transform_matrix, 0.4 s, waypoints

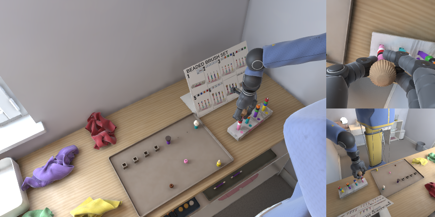R 538 -540 158, 0 0 -100, 6 -100 0, 4, tips 0 -15 175, 15 13 176, -15 11 176. Base. Camera 133 215 1258, 50 -36 -79, -64 -77 -6
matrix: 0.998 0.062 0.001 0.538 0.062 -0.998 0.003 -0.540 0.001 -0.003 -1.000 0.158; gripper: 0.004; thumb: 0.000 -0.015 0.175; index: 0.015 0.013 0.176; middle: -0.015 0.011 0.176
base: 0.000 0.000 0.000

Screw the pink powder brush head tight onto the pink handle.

matrix: 0.752 -0.659 0.001 0.540 -0.659 -0.752 0.005 -0.542 -0.002 -0.004 -1.000 0.159; gripper: 0.000; thumb: 0.000 0.012 0.161; index: 0.015 -0.006 0.168; middle: -0.015 -0.007 0.167
base: 0.000 0.000 -0.001
